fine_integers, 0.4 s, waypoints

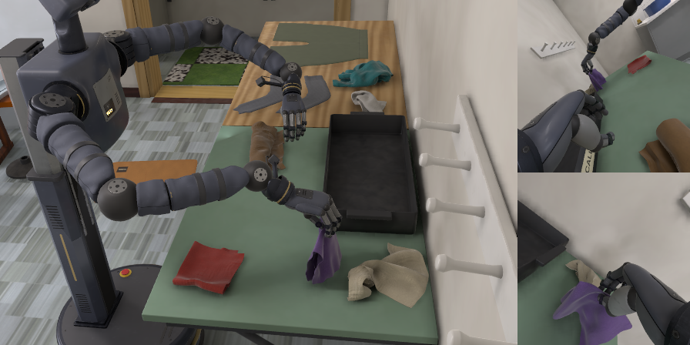R 751 -287 151, 30 -1 -95, 95 0 30, 0, tips 15 44 122, 22 59 125, 3 60 125, -13 55 122, -28 56 109. L 607 181 133, 2 -38 -93, -16 91 -37, 34, tips 15 -23 125, 21 -72 126, 4 -72 126, -13 -72 122, -27 -74 109. Base. Camera 801 -1345 1019, -16 82 -55, 99 15 -6
75075,-28727,15050,20512,20525,3139,12,1474,4425,12151,2191,5913,12457,341,5961,12518,-1270,5543,12179,-2757,5616,10927,60692,18106,13254,2531,-30580,5989,3419,1462,-2251,12455,2085,-7158,12568,406,-7183,12562,-1281,-7221,12178,-2730,-7447,10901,0,0,0

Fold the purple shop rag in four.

74933,-28726,14736,20494,20507,3196,0,1989,7278,10510,2006,4040,11649,422,4898,12042,-1247,5549,12161,-2755,5657,10929,60678,18106,13255,2529,-30581,5990,3436,1475,-2227,12457,2081,-7165,12566,410,-7128,12556,-1276,-7168,12172,-2742,-7386,10901,-9,1,2
